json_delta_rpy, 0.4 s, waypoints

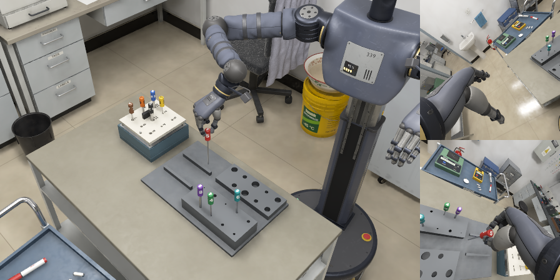R 543 -308 1142, 0 0 -100, 90 -43 0, 5, tips 15 32 124, 16 60 126, 7 45 63, -10 42 56, -22 42 51. L 458 255 1341, 0 0 -100, -98 19 0, 96, tips 15 12 123, 21 -106 124, 4 -106 125, -13 -107 122, -28 -104 102. Base. Camera 1413 362 2143, -58 -44 -69, -60 80 0

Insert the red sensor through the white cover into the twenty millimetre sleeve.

{"right": {"position": {"x": -62.8, "y": -131.8, "z": 7.7}, "rotation": {"roll": 0.0, "pitch": 0.0, "yaw": -19.6}, "grip": 0.00, "thumb": {"thumb_x": 1.8, "thumb_y": 14.4, "thumb_z": -4.7}, "index": {"index_x": 2.3, "index_y": -14.2, "index_z": -5.0}, "middle": {"middle_x": 0.0, "middle_y": 0.0, "middle_z": -0.1}, "ring": {"ring_x": -0.2, "ring_y": 0.3, "ring_z": -0.1}, "little": {"little_x": 0.6, "little_y": -0.5, "little_z": 0.5}}, "left": {"position": {"x": 0.1, "y": 0.5, "z": -0.1}}}
